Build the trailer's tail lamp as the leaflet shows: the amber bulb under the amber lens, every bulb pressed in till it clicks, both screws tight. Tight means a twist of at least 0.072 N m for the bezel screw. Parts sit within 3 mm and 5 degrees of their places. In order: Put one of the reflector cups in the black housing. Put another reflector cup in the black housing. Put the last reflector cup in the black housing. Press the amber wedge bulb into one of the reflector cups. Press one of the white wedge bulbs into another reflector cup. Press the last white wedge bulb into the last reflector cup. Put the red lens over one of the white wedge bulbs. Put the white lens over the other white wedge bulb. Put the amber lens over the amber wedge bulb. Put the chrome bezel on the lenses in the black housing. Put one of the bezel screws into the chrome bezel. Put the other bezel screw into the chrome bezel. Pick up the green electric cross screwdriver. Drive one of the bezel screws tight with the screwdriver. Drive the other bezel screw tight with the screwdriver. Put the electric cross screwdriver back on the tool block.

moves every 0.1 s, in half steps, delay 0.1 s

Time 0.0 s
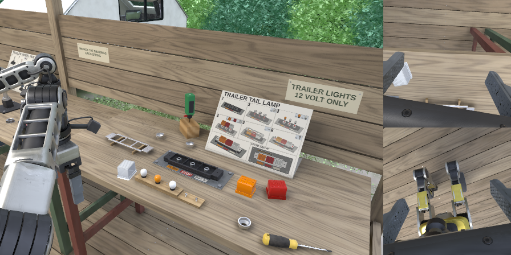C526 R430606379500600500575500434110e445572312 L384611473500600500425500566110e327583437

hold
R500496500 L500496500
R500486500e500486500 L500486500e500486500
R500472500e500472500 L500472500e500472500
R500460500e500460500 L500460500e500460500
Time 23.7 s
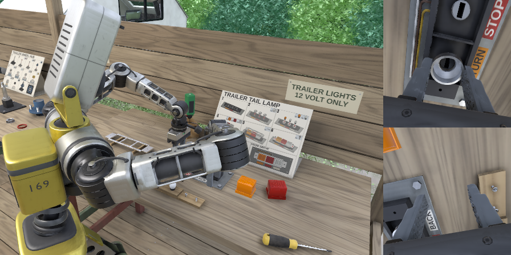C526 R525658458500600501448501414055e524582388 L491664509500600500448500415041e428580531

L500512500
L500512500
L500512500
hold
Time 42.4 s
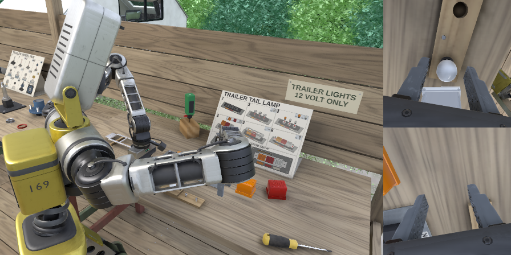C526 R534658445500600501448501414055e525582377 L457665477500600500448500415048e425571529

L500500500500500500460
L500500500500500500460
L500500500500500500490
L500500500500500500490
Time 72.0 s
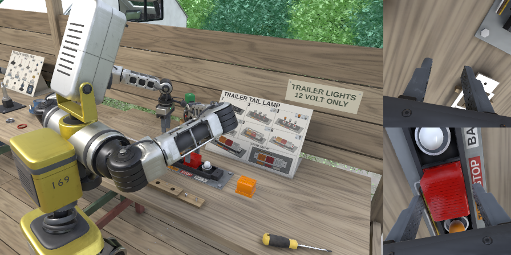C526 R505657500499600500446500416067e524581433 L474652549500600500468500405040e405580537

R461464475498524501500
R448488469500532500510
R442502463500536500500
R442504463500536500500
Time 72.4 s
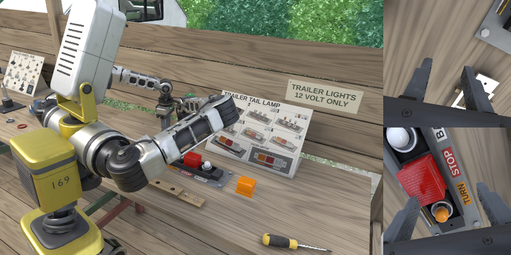C526 R495652494499600500429499429077e523575431 L474652549500600500468500405040e405580537

R440504464500538500500e488474500
R439502467500538500500e483472506
R437504471498536501500e481476512
R437504475498536501500
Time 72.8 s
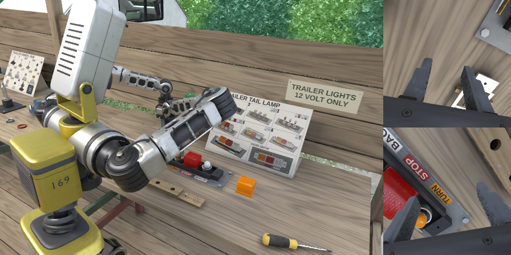C526 R482653487499600500413499451077e520570432 L474652549500600500468500405040e405580537

R436504481500536500500
R435504487500536500500
R434502492500536500500
R433502495500536500500
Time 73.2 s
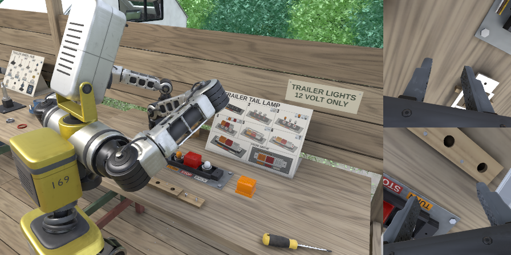C526 R468654484500600500403500476077e514566438 L474652549500600500468500405040e405580537

R431504499500536500500
R431504503498538501500
R432502508501538502500
R431504510501536502500
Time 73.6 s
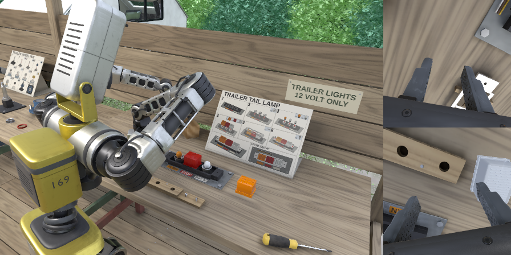C526 R454654484500600500400500503077e503564445 L474652549500600500468500405040e405580537

R433504509500534500500
R437504509500532500500
R450502507500526500500
R465500505500520500500
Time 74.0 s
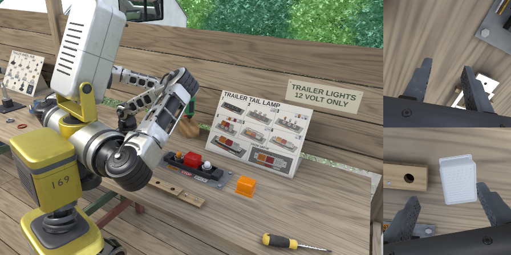C526 R441655486500600500403500526077e492563451 L474652549500600500468500405040e405580537

R482500502
hold
hold
R500500500
R500502500
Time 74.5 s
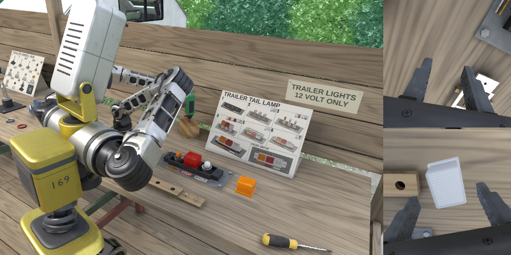C526 R438655486500600500405500530077e490563452 L474652549500600500468500405040e405580537

R500514500
R501528502
R501542502
R500546500
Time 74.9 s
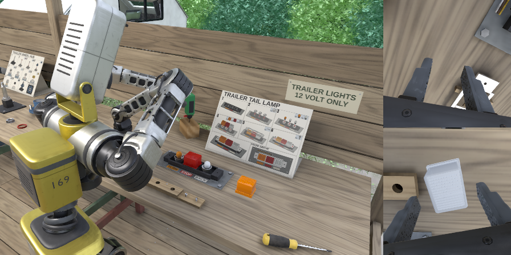C526 R438661486500600500405500530077e489566454 L474652549500600500468500405040e405580537

R500540500e501530513
R500530500e506530510
R500516500
R500506500
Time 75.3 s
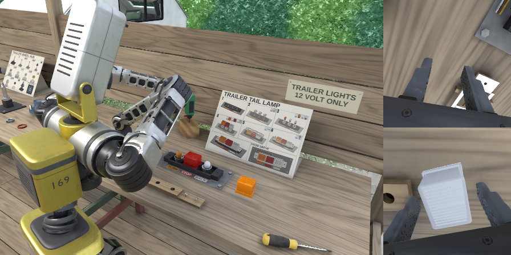C526 R438667486500600500405500530077e490571456 L474652549500600500468500405040e405580537

hold
R500500500500500500460
R500498500500500500460
R500498500500500500460
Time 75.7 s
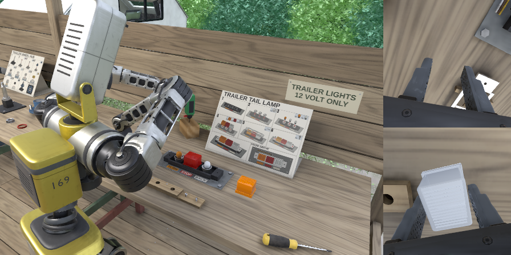C526 R438667486500600500405500530050e490571456 L474652549500600500468500405040e405580537

R500500500500500500490
R500500500500500500490
R500500500500500500490
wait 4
R503476501500492500500
R507450500500484500500
R522432501502476499500
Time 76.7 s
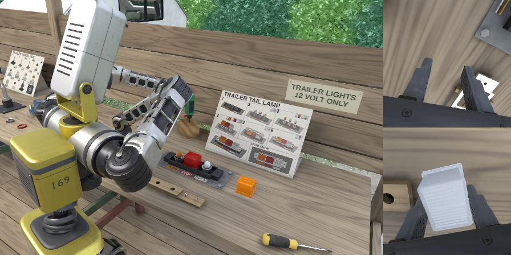C526 R439664486500600500404500526049e492569454 L474652549500600500468500405040e405580537

R540430501501470497500
R560446502501464497500
R573466504501462497500
R583482505502462499500
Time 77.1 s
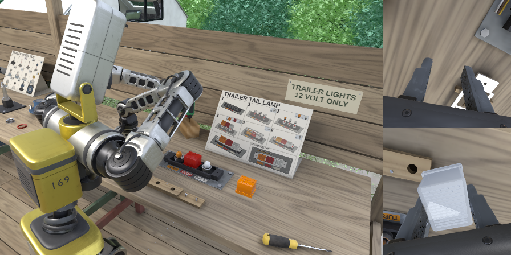C526 R448651487501600501400501503049e502565446 L474652549500600500468500405040e405580537

R590490505502462499500
R595492504502462496500
R595492504502462496500
R593492505502462499500
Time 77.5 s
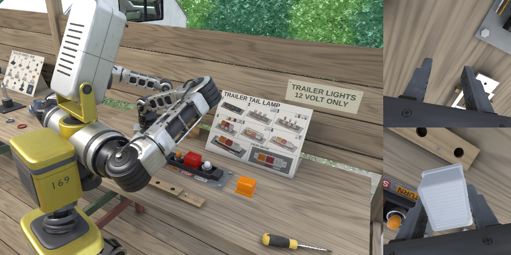C526 R468649488502600503403503475049e515567437 L474652549500600500468500405040e405580537

R593492505502462499500
R593492505503462498500
R592490504503462498500
R593490505503462498500
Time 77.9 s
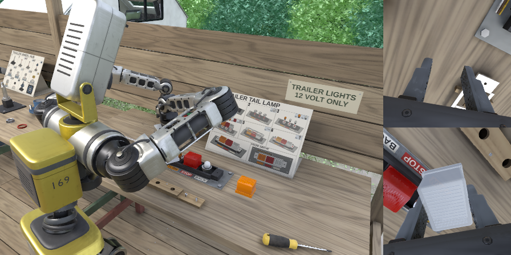C526 R488647489501600506414504450049e525571426 L474652549500600500468500405040e405580537

R593492505502460499500e527514460
R592492504502460499500
R592492504503462498500
R585496503503464498500
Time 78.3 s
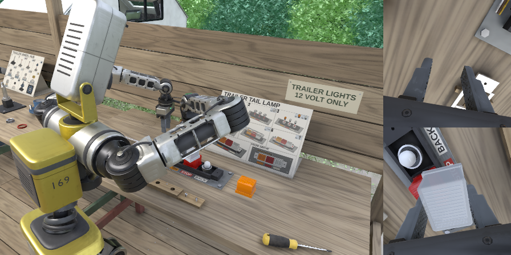C526 R507645490500600508432505427049e530575418 L474652549500600500468500405040e405580537

R573506504503466501500
R547528504503478501500
R524550501500490500500
R508556502
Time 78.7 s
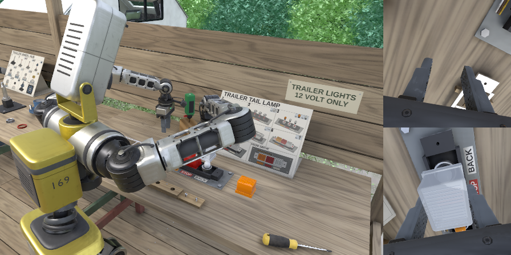C526 R521649490498600509447507415049e533581415 L474652549500600500468500405040e405580537

R503550501
R499530498
R499510498502500499500
hold
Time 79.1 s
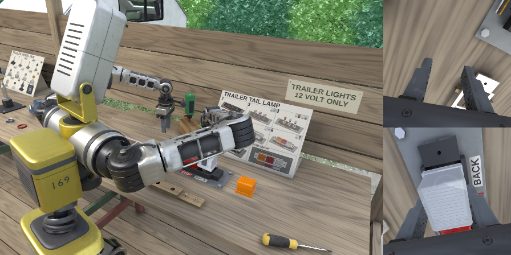C526 R521657490498600509448507415049e534584416 L474652549500600500468500405040e405580537

hold
hold
R499504503
R499508503
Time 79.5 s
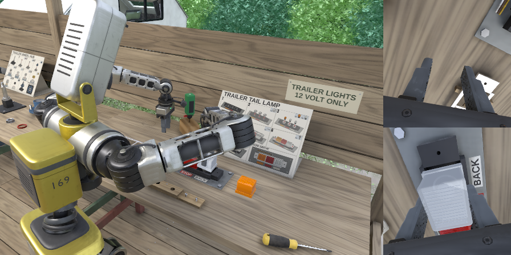C526 R521657490498600509448507415049e533584416 L474652549500600500468500405040e405580537

R499512503
R501510502
R501510502
R501508502
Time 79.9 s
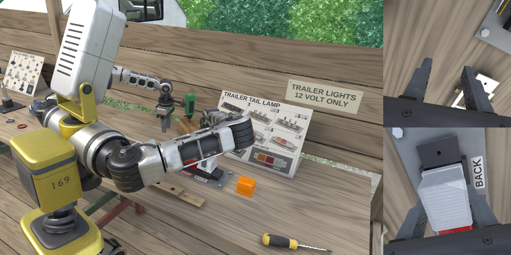C526 R521660491498600509448507415049e533585417 L474652549500600500468500405040e405580537

R499506498
R501504494497500499500
R501504494494500499500
R499504498492500498500
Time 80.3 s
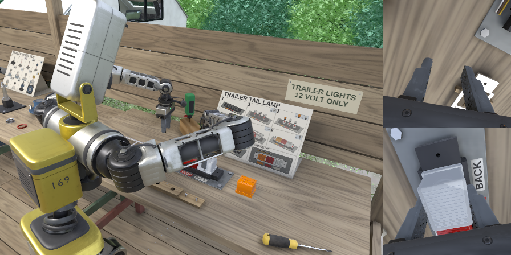C526 R521661490499600508448506415049e533586418 L474652549500600500468500405040e405580537

R500506500489500497500
R500506500487500499500
R501508502
R499510503496500500500
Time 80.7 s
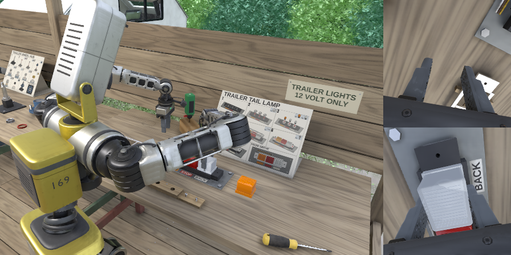C526 R521662491500600501448500415049e532586422 L474652549500600500468500405040e405580537

R499510503
R499510503e497498507
R500508500
R500504500
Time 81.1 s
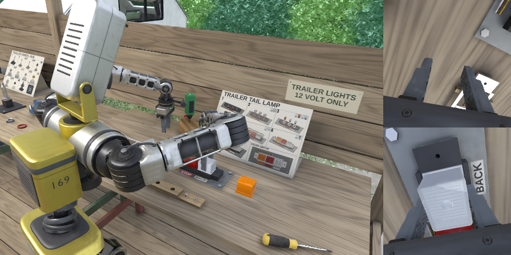C526 R521664491500600500448500415049e531586423 L474652549500600500468500405040e405580537

hold
hold
R500500500
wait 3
R500500500500500500517
hold
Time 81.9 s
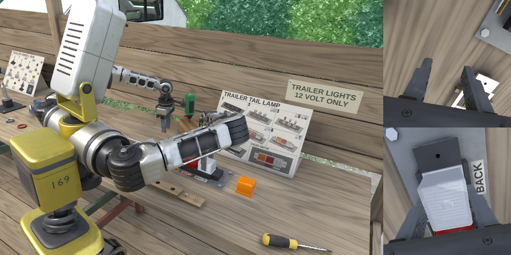C526 R521664491500600500448500415052e531586423 L474652549500600500468500405040e405580537

hold
hold
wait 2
R500478500 L476504499500504500540
R503456498 L448508497500508500540
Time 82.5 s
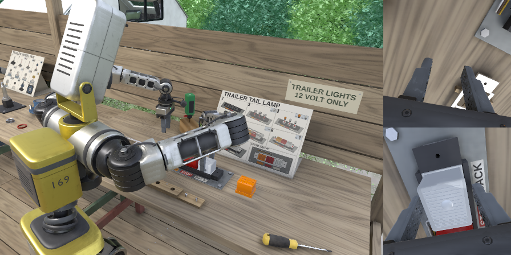C526 R521663491500600500448500415066e531586423 L472652549500600500467500406061e403580537

R521442484 L420510496500510500533
R541446467 L402512495500514500500
R564470451 L393512494500516500500
R578496439500498500510 L390514494500514500500
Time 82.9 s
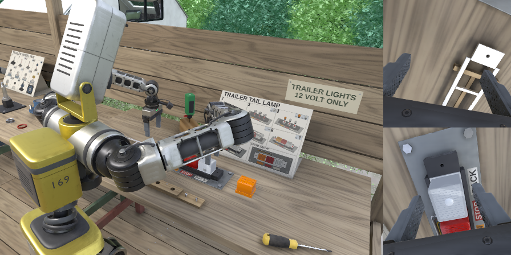C526 R529652485500600500448500415066e534582415 L453655548500600501458501409094e384580540

R586510434 L394514493498514501500
R586512434e514508439 L400514494498514501500e395534490
R585510435e511506446 L419510494498512501500e416530487
R579508441500498500500 L441508497498508501500
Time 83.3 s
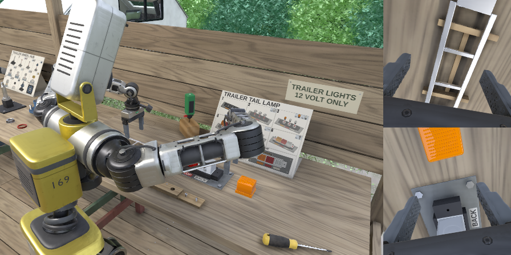C526 R548654471500600500449500414076e537584401 L432657546501600500450500414094e362585538

R564508451 L471504499
R544508465
R523502483499500498500 L498500501
R508500495
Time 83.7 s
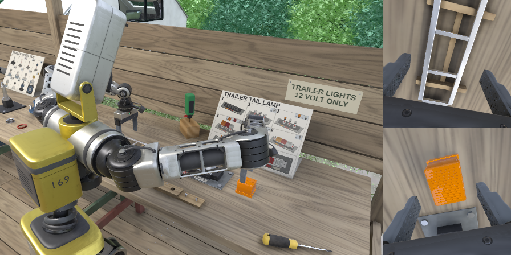C526 R558656463499600500450500414076e538586395 L428658546500600500448500415094e358586537

hold
hold
R500524500
R500548500
R500556500 L502500499
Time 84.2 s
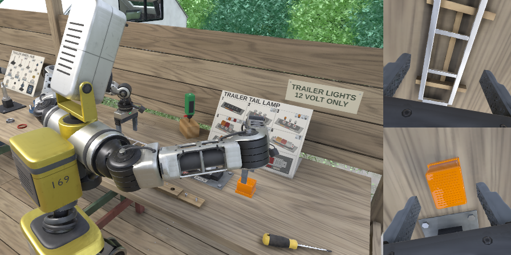C526 R558659463500600500450500414076e538588396 L428658546500600500448500414094e358586537

R500548500
R500530500
hold
hold
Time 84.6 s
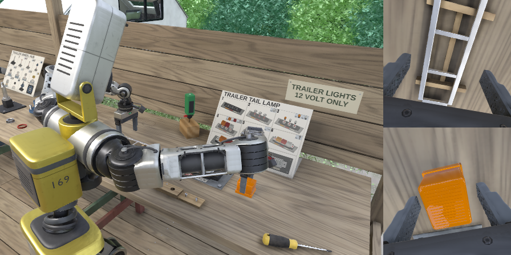C526 R558667463500600500450500414076e539591397 L428658546500600500448500414094e359586537

R500498500500500500460
R500500500500500500460
R500500500500500500460
R500500500500500500490
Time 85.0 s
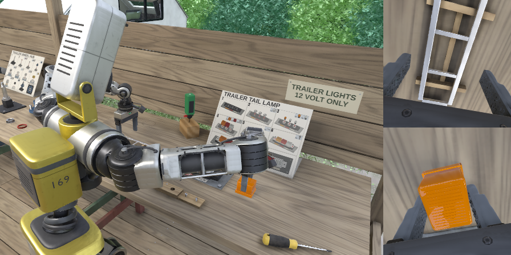C526 R558667463500600500450500414050e539591397 L428658546500600500448500414094e359586537

R500500500500500500490
R500500500500500500490
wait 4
R500476500
R497452502
R488426510e495466496
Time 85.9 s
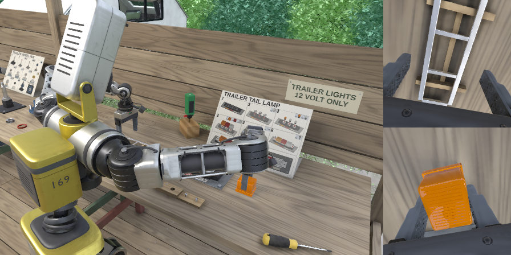C526 R558662463500600500450500414050e539589396 L428658546500600500448500414094e359586537

R476416518e492458503
R454424531501500502500e491460513
R433444544503502501500
R421468554503502501500
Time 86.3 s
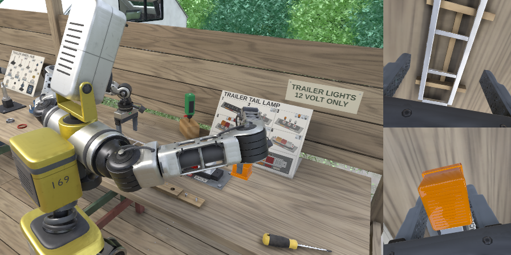C526 R548647470500600501449501414050e537581399 L428658546500600500448500414094e359586537

R414484559503500501500
R412494560504500502500
R412496560506500501500
R412496560e481488557
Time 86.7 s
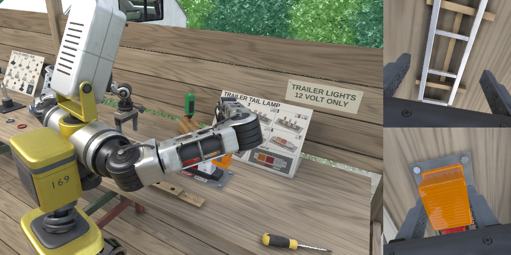C526 R530645482499600504449503414050e534579409 L428658546500600500448500414094e359586537

R413496561503500501500e475484563
R413496561503502501500
R412496560506502501500
R412496560
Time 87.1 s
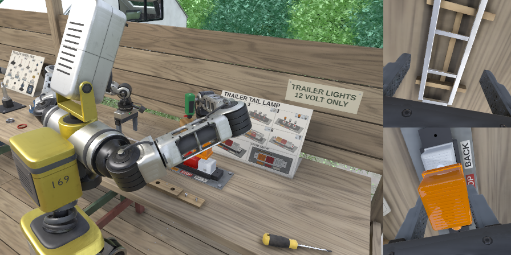C526 R511644495499600506448505415050e529576423 L428658546500600500448500414094e359586537

R414496559506500501500
R419504555
R429514549
R454534531503500501500e473514540
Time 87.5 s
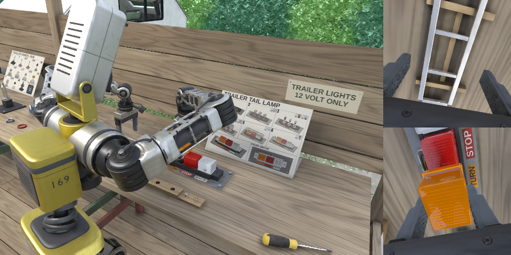C526 R494645507499600508448506415050e520577436 L428658546500600500448500414094e359586537

R479550516e489520521
R498554504e499522510
R500546500
R499528498
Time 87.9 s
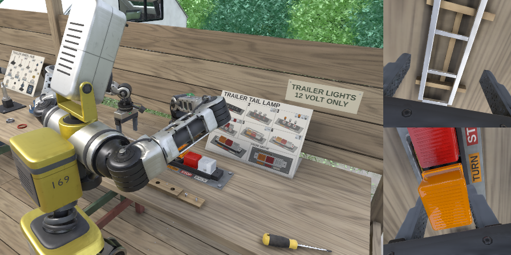C526 R491655509499600509448507415050e519581440 L428658546500600500448500414094e359586537

R500510500
hold
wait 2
R502504499
R502508499
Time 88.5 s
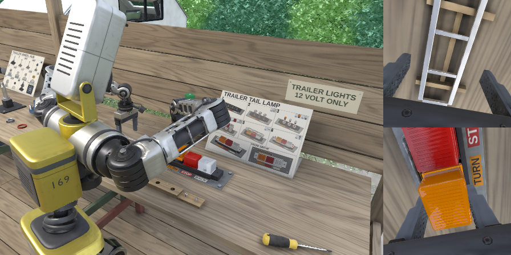C526 R491656509499600509448507415050e519582440 L428658546500600500448500414094e359586537

R502512499
R501512502
R499510503
R499508503
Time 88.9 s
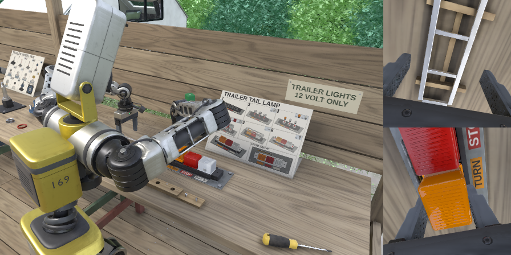C526 R492659509499600509448507415050e519583440 L428658546500600500448500414094e359586537

R501508502
R501508497
R501504494497500499500
R501502494494500499500
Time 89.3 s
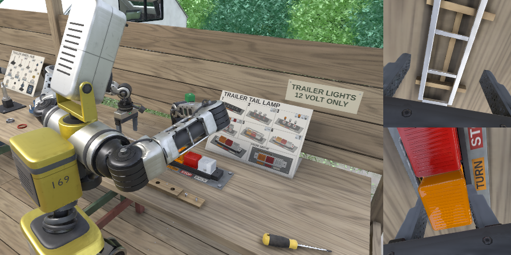C526 R492661509499600509448507415050e519584440 L428658546500600500448500414094e359586537

R502504499489500497500
R502506499487500499500
R502506499489500497500
R501506502492500498500
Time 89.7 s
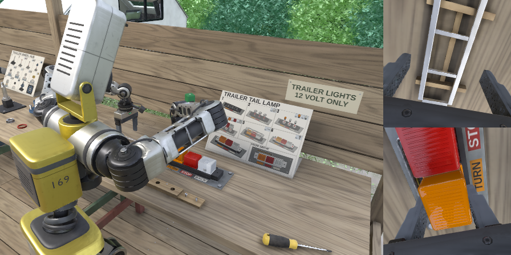C526 R491661509499600503448502415050e517585443 L428658546500600499448500414094e359586537

R501510502
R501512502
R501512502
R500508500
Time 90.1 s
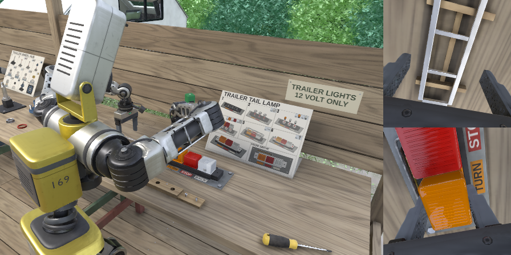C526 R492663509500600500448500415050e516587445 L428658546500600500448500414094e359586537

hold
hold
R500500500
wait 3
R500500500500500500517
hold
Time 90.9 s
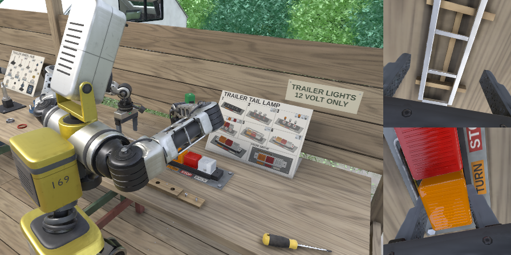C526 R492664509500600500448500415061e515587445 L428658546500600500448500414094e359586537

hold
hold
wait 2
R500480500 L500524500
R498458497 L500548500
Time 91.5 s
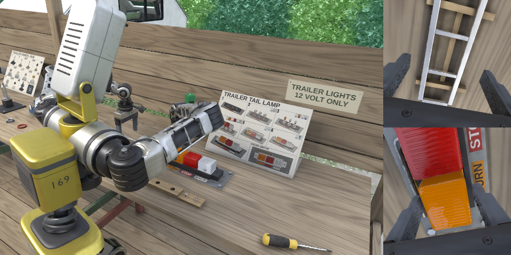C526 R492662509500600500448500415067e516586445 L428659546500600500448500414094e359587537

R486442485 L498556501501502502500
R471440469 L500548500503500501460e506526506
R451460448 L500528500502500499460
R436486432 L498510501500500500460
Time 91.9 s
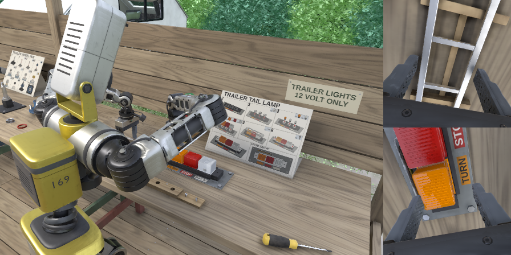C526 R486651503500600500448500415067e517578441 L428669546500600500448500415069e360591538

R430500426 L498506501500500500490
R427500425 L498506501500500500490
R427500425e493472493 L498506501500500500490
R427500425
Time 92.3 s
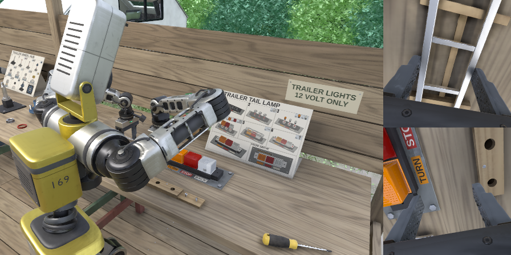C526 R470651487500600500448500415067e518573437 L428669546500600500448500415069e360591538

R428502427
R428502427
R431500428
R436500432
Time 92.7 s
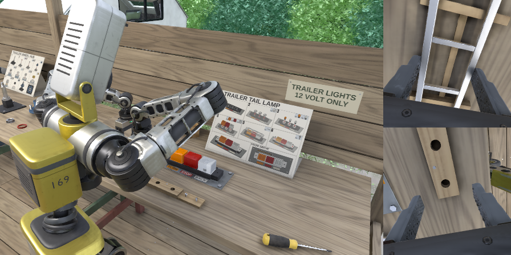C526 R455651471500600500448500415067e514568439 L428669546500600500448500415069e360591538

R450500446
R463500464e477484512
R481500481
hold
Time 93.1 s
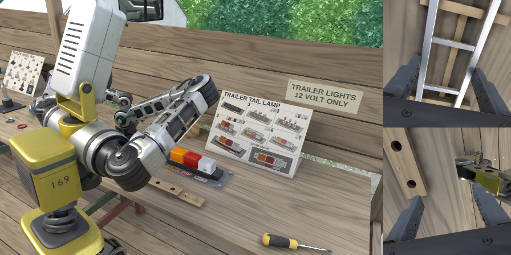C526 R447651462500600500448500415067e509565442 L428669546500600500448500415069e361591538

hold
hold
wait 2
R499500503
hold
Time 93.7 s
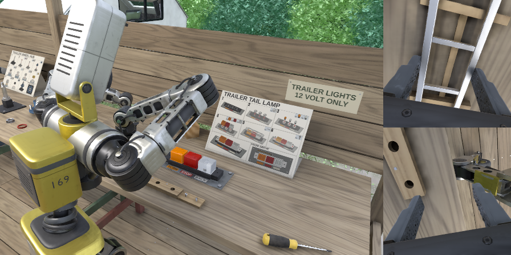C526 R447651462500600500448500415067e509565442 L428669546500600500448500415069e361591538

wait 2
L500482500
L502458499
L515430490
L531420481
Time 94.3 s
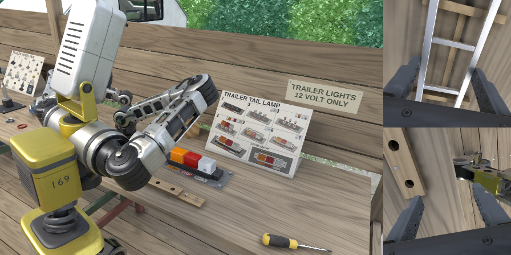C526 R447651462500600500448500415067e509565442 L429663546500600500448500415069e360589537

L555434468500500500500
L574456456502500499500e568466511
L586476449503500498500e585468511
L589490446e590474508
